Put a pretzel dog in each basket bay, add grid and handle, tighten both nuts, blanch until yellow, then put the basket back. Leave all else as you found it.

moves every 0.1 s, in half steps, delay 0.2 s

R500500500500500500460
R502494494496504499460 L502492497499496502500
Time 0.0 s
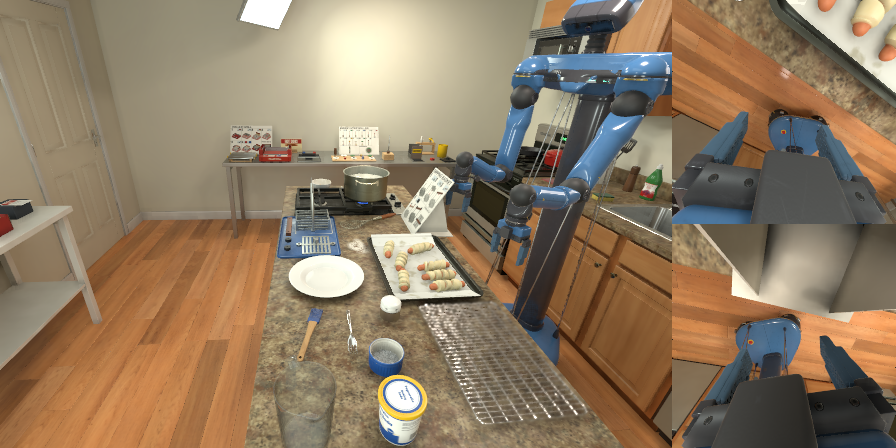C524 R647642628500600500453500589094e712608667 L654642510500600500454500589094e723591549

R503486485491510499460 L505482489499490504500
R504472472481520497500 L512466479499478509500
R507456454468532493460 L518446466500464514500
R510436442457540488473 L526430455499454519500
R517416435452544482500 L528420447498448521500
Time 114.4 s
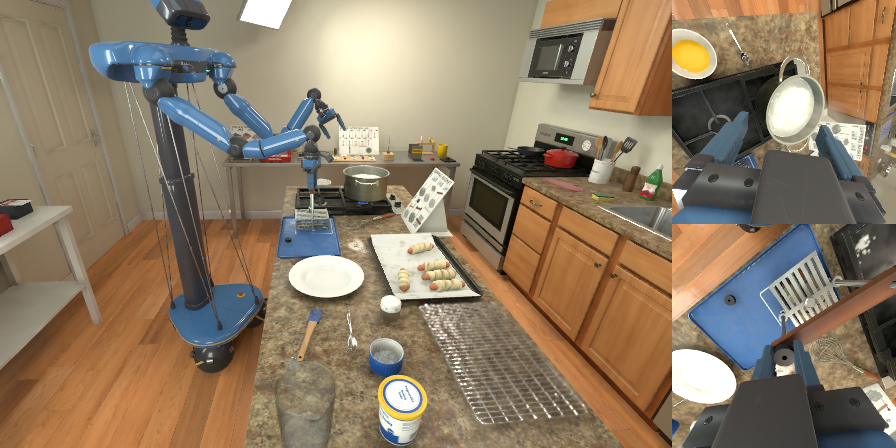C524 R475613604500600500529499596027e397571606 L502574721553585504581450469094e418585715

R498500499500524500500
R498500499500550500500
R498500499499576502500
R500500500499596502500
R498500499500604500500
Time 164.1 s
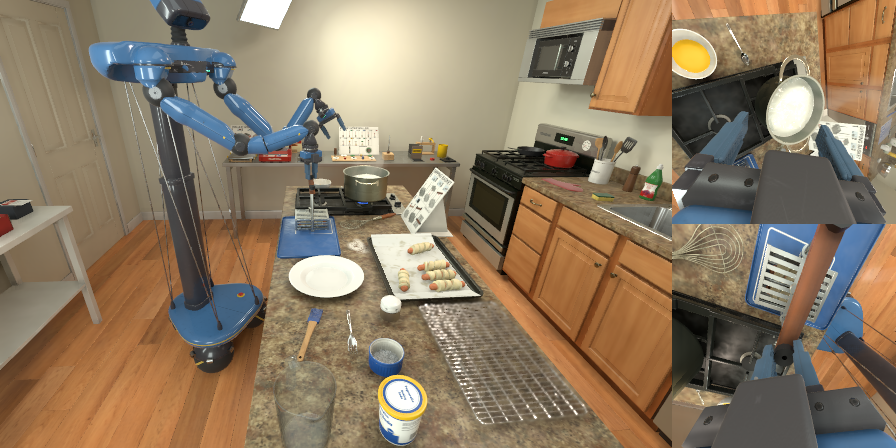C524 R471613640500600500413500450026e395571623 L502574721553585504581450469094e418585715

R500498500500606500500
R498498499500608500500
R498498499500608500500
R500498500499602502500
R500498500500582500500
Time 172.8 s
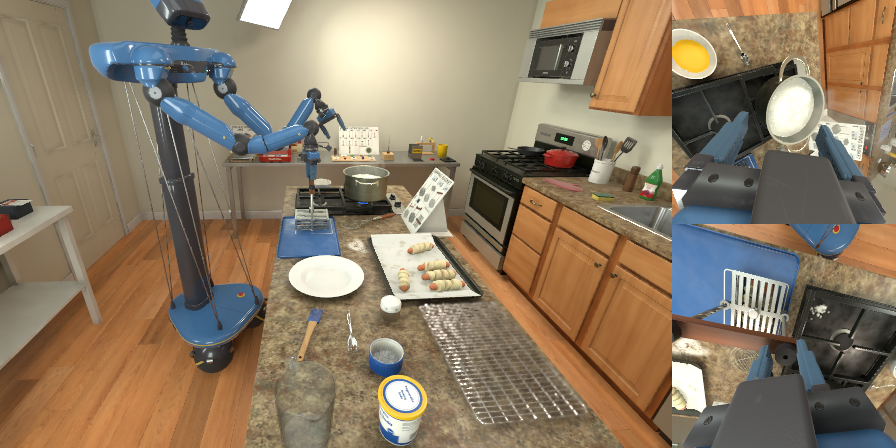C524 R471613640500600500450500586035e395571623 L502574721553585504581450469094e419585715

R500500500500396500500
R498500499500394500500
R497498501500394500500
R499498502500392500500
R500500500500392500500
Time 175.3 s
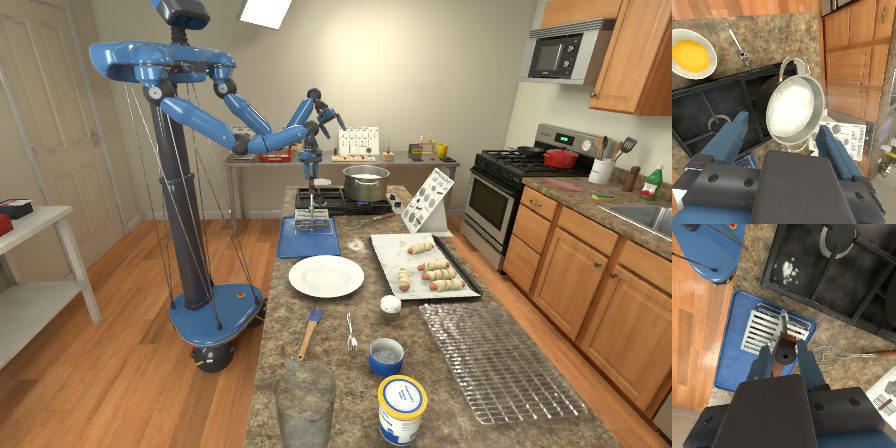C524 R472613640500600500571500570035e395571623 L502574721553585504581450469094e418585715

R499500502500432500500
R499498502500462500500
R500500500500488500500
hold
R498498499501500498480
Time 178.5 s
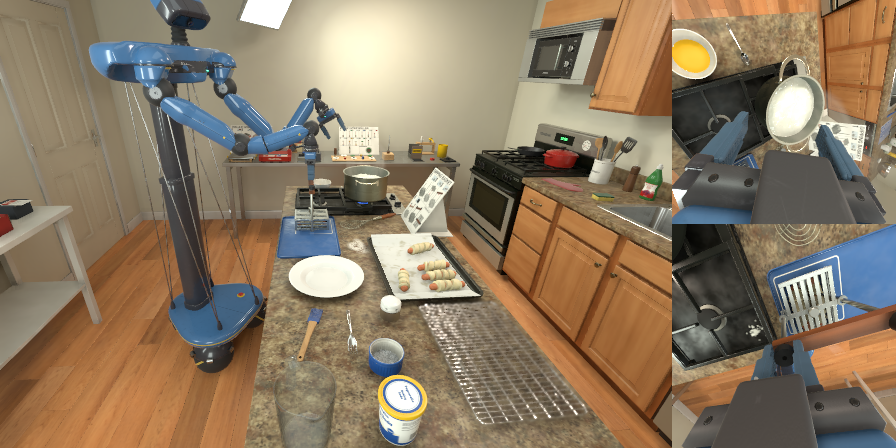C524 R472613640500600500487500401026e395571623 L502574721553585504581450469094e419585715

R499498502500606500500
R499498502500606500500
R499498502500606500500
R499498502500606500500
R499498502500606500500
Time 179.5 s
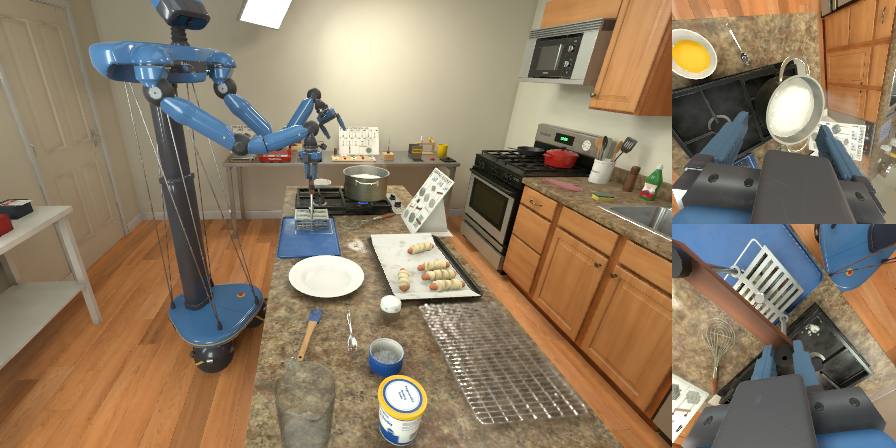C524 R471613640500600500418500557026e395571623 L502574721553585504581450469094e418585715

R500498500500532500509
hold
hold
R499498497500500500500
R498500499
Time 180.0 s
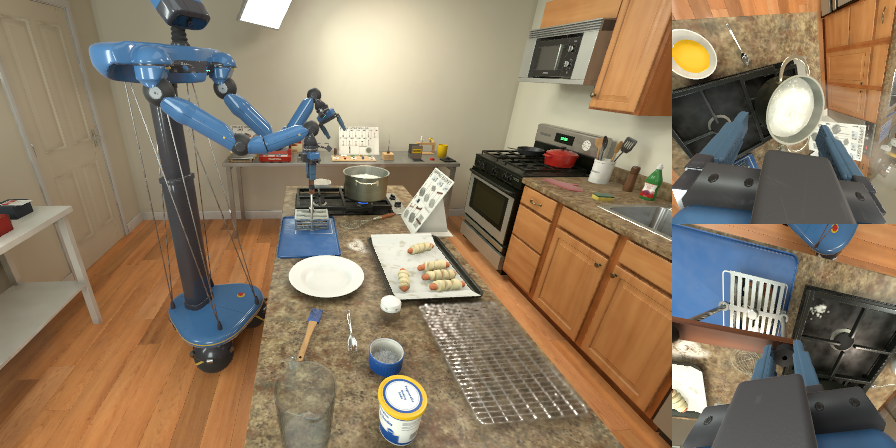C524 R471613640500600500454500589028e395571623 L502574721553585504581450469094e418585715

R500500500500498500500
R499500502500484500500
R499502502500466500500
R498502499500438500500
R498500499500412500500
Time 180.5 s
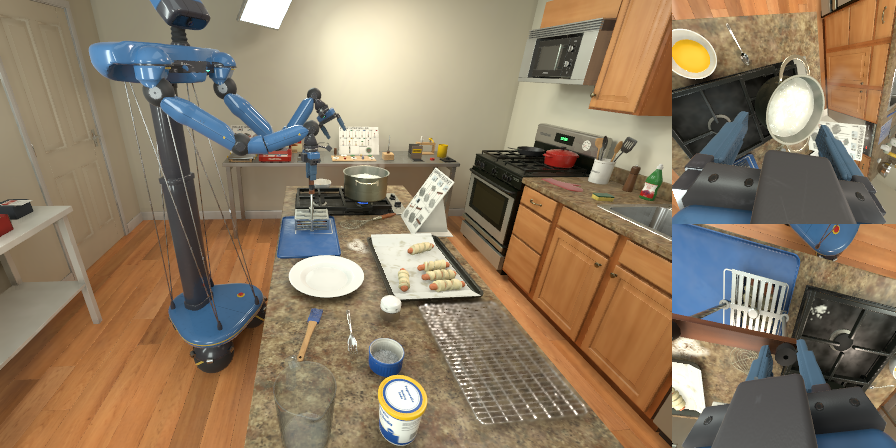C524 R472613640500600500449500586035e395571623 L502574721553585504581450469094e418585715

R500498500500402500500
R500498500500400500500
R500500500501398498500
R500500500500398500500
R498500499500400500500
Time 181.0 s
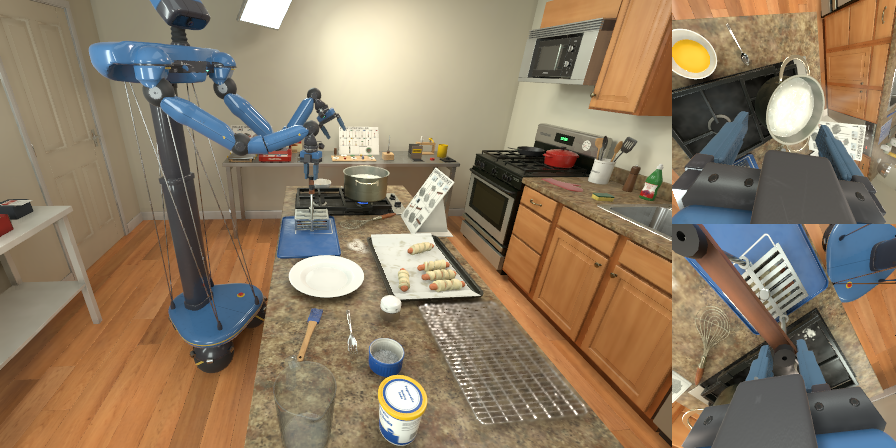C524 R472613640500600500403500524035e395571623 L502574721553585504581450469094e418585715

R499498502500400500500
R500500500500400500500
R500498500500400500500
R498498499500400500500
R498500499500400500500
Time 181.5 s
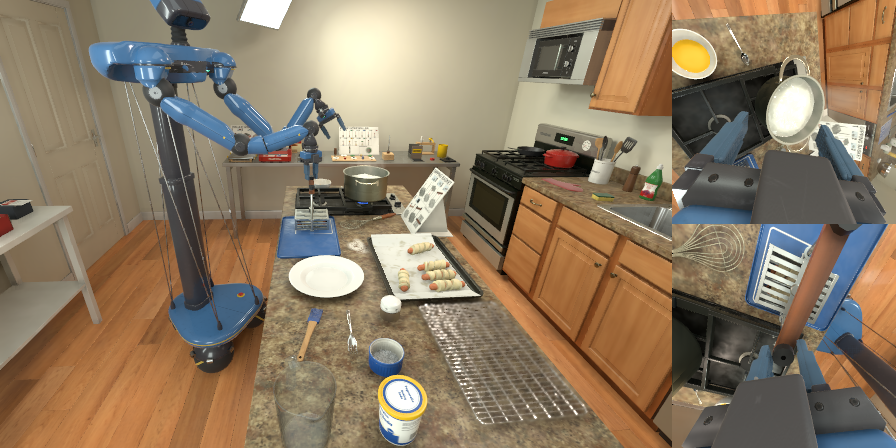C524 R472614640500600500426500433035e395571623 L502574721553585504581450469094e418585715

R500500500500400500500
R500500500500400500500
R499498502500400500500
R497500501500398500500
R500500500500398500500
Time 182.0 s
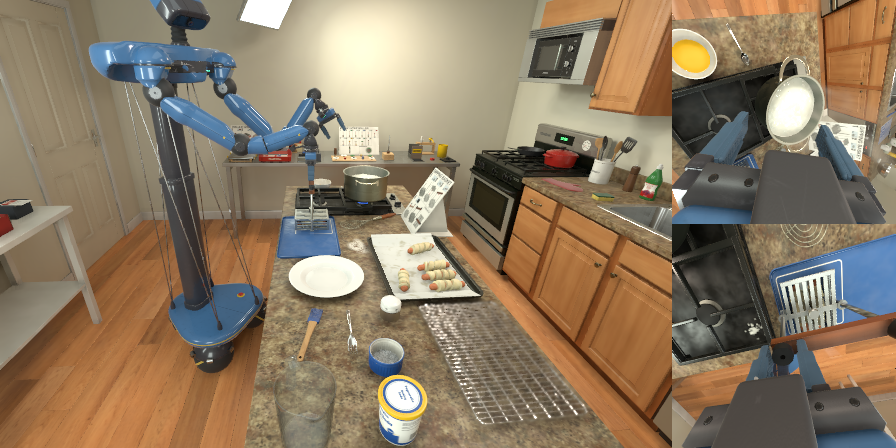C524 R472613640500600500513500401035e395571623 L502574721553585504581450469094e418585715

R500500500500400500500
R500498500500400500500
R498498499500400500500
R498498499500400500500
R500500500500400500500
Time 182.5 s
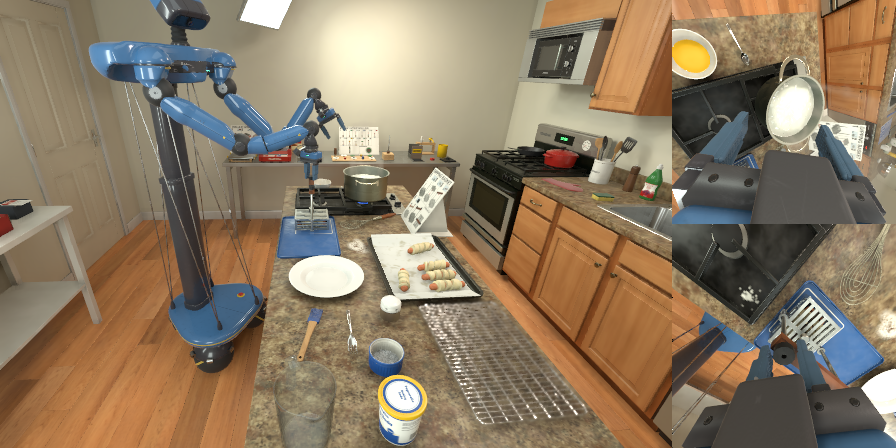C524 R472614640500600500589500455035e395571623 L502574721553585504581450469094e418585715

R500500500500400500500
R499498502501402498500
R499498502501416498500
R498500499500436500500
R498500499500464500500
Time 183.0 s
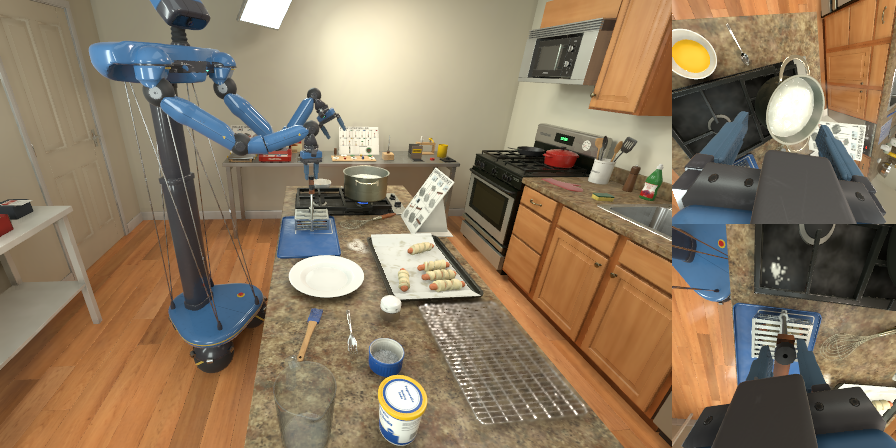C524 R472613640500600500588500547035e395571623 L502574721553585504581450469094e418585715

hold
R500500500
R500500500500502500480
hold
hold
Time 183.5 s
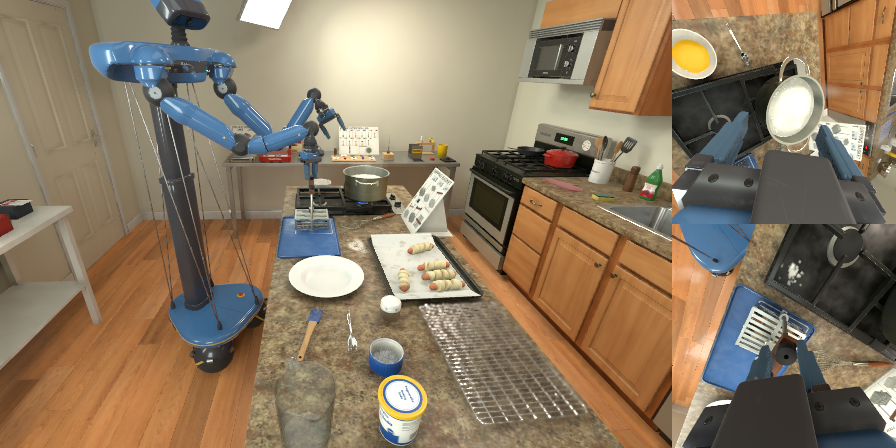C524 R471614640500600500570500572035e395571623 L502574721553585504581450469094e418585715

hold
hold
hold
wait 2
R500504500500514500500
R500508500500536500500
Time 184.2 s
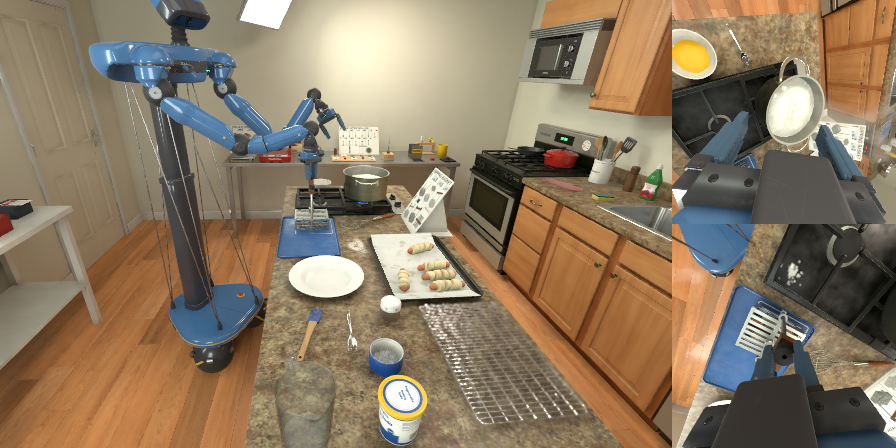C524 R471614640500600500570500571026e395571623 L502574721553585504581450469094e418585715

R500508500500566500500
R500508500500592500500
R500508500500604500500
R500508500500608500500
R500508500500608500500
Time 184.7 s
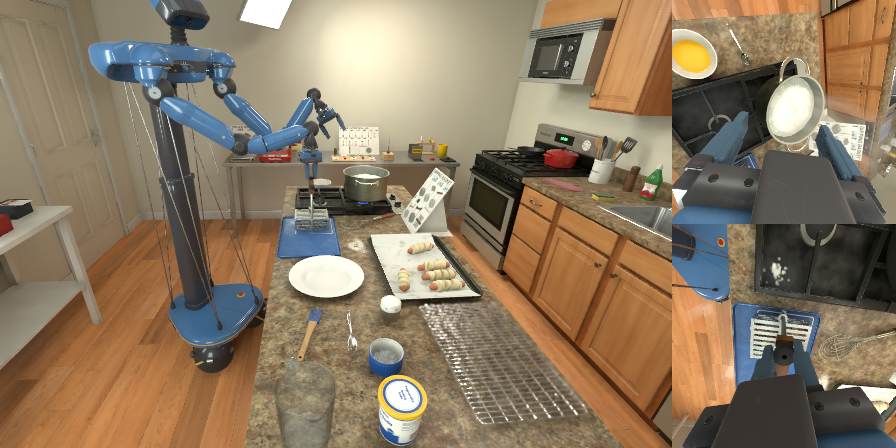C524 R471614640500600500595500531026e395571623 L501574721553584504581450469094e418585715

R500508500500606500500
R500508500500606500500
R500508500500608500500
R500508500502608501500
R501508498502608501500
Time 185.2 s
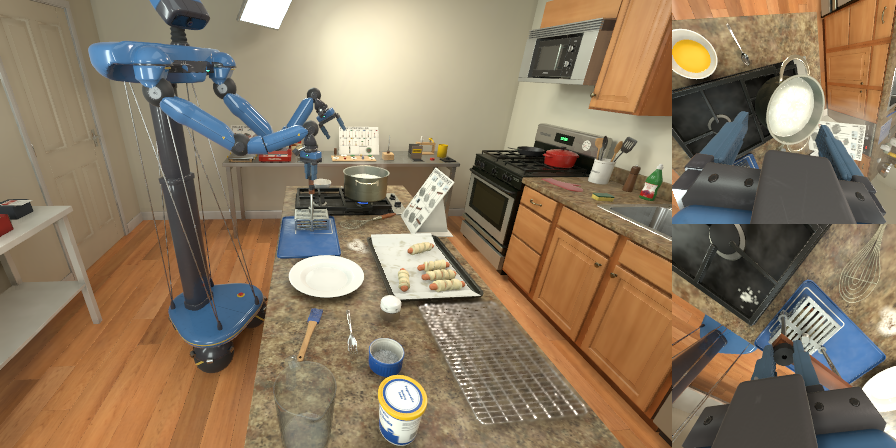C524 R471614640501600500577500436026e395571623 L501574721553584504581450469094e418585715

R501508498500608500500
R501508498500608500500
R501508498500606500500
R501508498500608500500
R501508498502608501500
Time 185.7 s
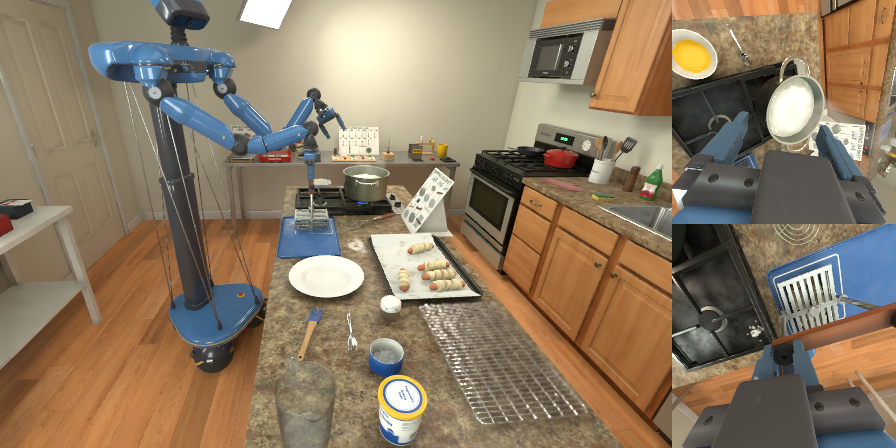C524 R471614640500600500485500401026e395571623 L501574721553584504581450469094e418585715

R501508498502606501500
R501508498500608500500
R501508498500608500500
R501506498500608500500
R500506500500600500500
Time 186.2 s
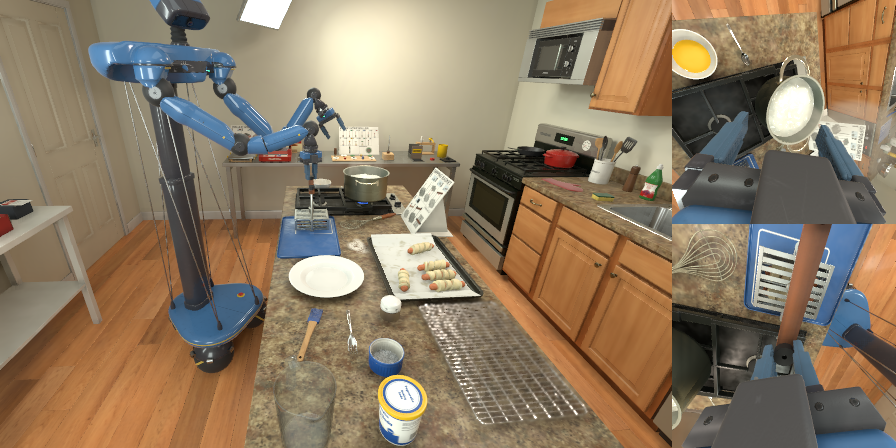C524 R471614640500600500408500461026e395571623 L501574721553584504581450469094e418585715

R500506500500562500500
hold
R501506498500506500500
hold
R501506498500506500500
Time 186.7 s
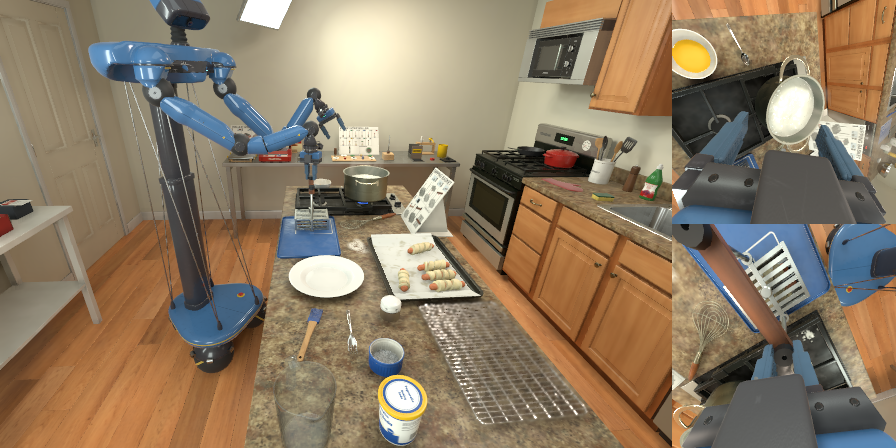C524 R471614640500600500404500527025e395571623 L501574721553584504581450469094e419585715

R500506500500520500500
R500506500500534500500
R500506500500526500500
R498506499
hold
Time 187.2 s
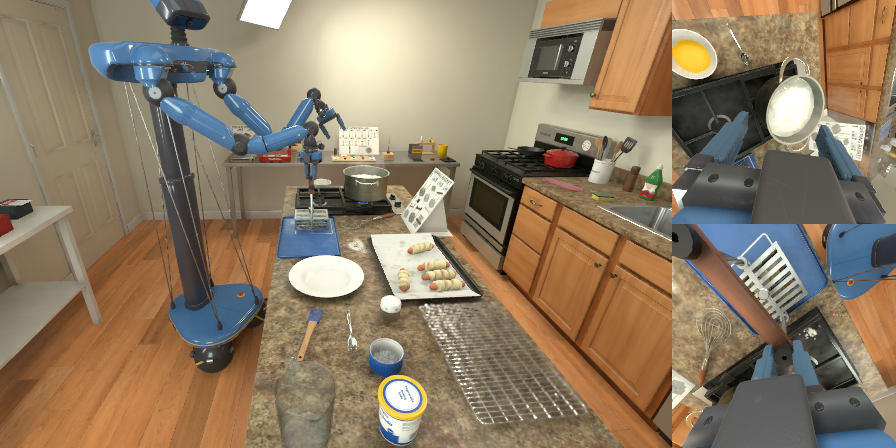C524 R472614640500600500408500539025e395571624 L501574721553584504581450469094e418585715

hold
R500500500500500500500
hold
hold
hold
R500500500500500500515
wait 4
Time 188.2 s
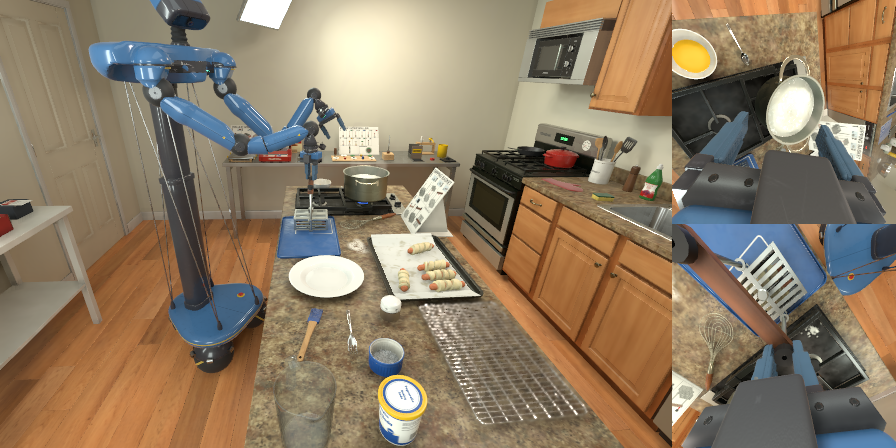C524 R472614640500600500410500543030e395571623 L502574721553585504581450469094e419585715

hold
R497494501 L498500496500502500460
R498480499500502500500 L496504485502510497460
R501464496500498500500 L494508469506522494460
R503446485501486496500 L489514447509538494460
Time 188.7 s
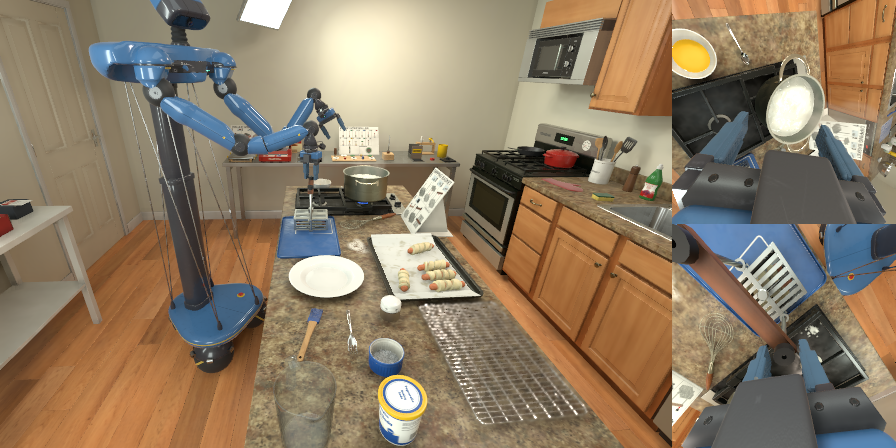C524 R472613640500600500410501543040e395571624 L501574720554584503580450468094e418585715

R508440469501470491500 L482520426513552492471
R513448448498448484500 L479524409516564487500
R511458433496430481500 L477528398517570485500
R507464428493424478500 L475530394519572486500
R506462427488424475500 L473530393519574486500
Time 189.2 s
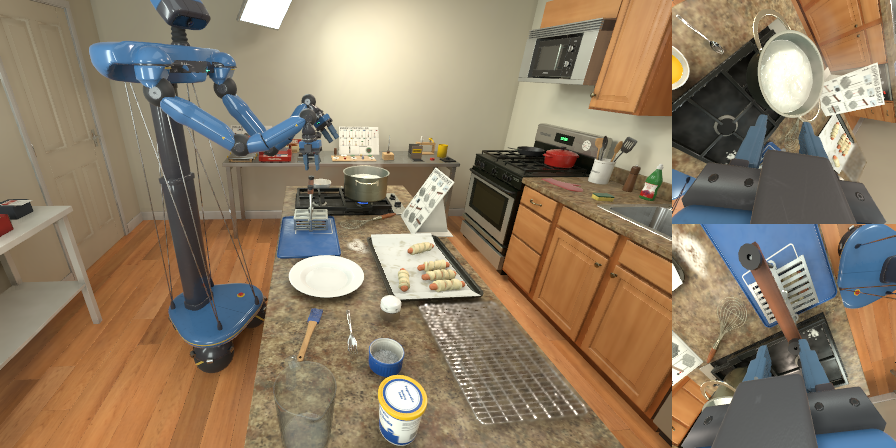C524 R474599631510600501401510514040e396571620 L497580701559580486551450430045e411592710

R501460426482426476500 L472532395516574487500
R496458427477426477500 L472532397516574487500
R489458430474428478500 L471532399519574486500
R484460430468428479500 L470532398519574486500
R479458431464430478500 L468530400516574487500
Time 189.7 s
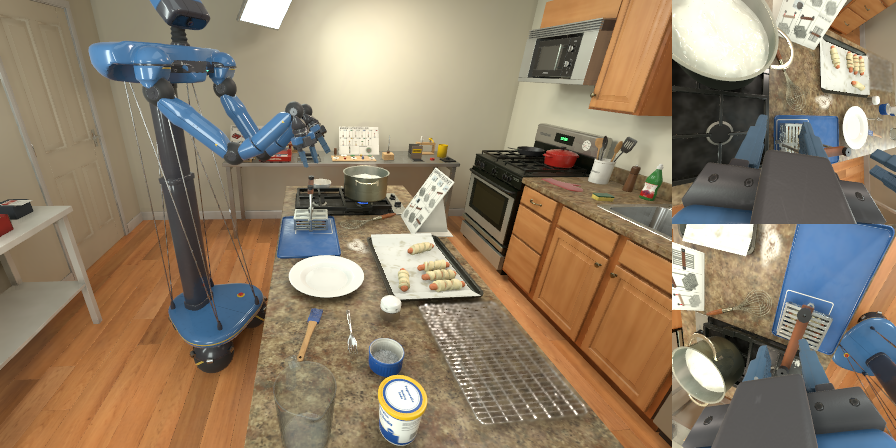C524 R474588611532595500422526443040e391578610 L490589672550577460485463408045e402597704

R475458433463436480500 L468530400516574487500
R473462439462442484500 L467532401519574486500
R476468453466452489500 L468532404519574486500
R482480469476468493500 L470532405517574485500
R489488483486484496500 L472532409516570487500
